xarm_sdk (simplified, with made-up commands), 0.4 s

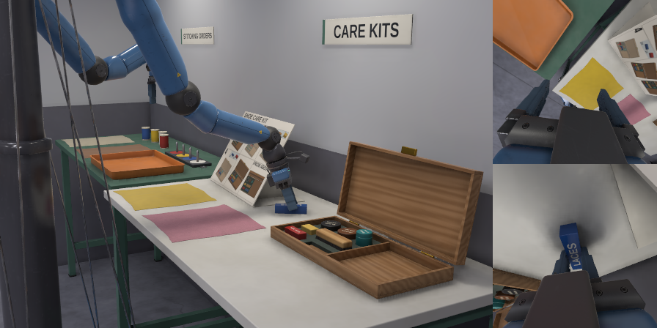R 509 -474 27, 15 -30 -94, 90 45 0, 25. L 623 138 312, 0 0 -100, 0 -100 0, 94. Base. Camera -1067 -1305 525, 83 53 -20, 54 -84 0
right.set_servo_cartesian([509.3, -474.3, 27.1, 179.8, 19.9, 116.4])
right.set_gripper_position(228)
left.set_servo_cartesian([623.2, 137.5, 311.8, -180.0, 0.0, 0.0])
left.set_gripper_position(850)
base.move(0.0, 0.0, 0.0)

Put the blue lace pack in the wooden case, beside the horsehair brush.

right.set_servo_cartesian([499.7, -482.8, 50.9, 179.8, 19.8, 114.9])
right.set_gripper_position(201)
left.set_servo_cartesian([623.0, 137.6, 311.9, -180.0, 0.0, 0.0])
base.move(0.0, -0.2, 0.0)
